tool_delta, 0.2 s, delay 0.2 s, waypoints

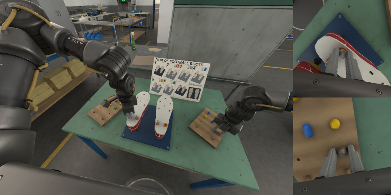R 428 563 271, 0 100 0, 65 0 -76, 25. L -89 422 298, 0 100 0, -29 0 96, 15. Base. Camera 594, 0 71 71, 100 0 0

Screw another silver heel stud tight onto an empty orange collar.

R500500500 L500500500499500614485 B500500500
